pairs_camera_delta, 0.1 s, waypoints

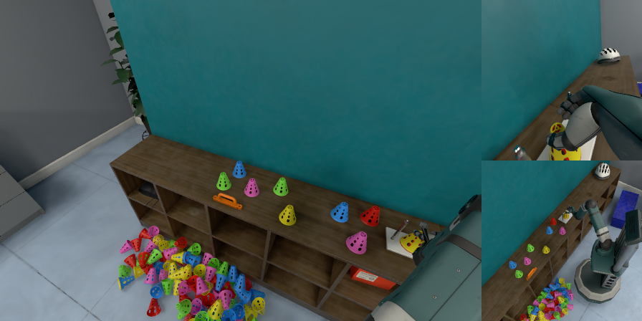R 683 271 798, 16 -6 99, 98 12 -15, 40, tips 15 19 125, 21 74 126, 4 74 126. Base. Camera 834, 0 -76 -65

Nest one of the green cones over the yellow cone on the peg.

position x=-10 y=-34 z=-32 rotation rx=+0.0 ry=-0.1 rz=+0.0 grip=+4 thumb thumb_x=+0 thumb_y=-3 thumb_z=+0 index index_x=+0 index_y=+3 index_z=+0 middle middle_x=+0 middle_y=+3 middle_z=+0 | base forward=+0 left=+0 turn_left=+0.0
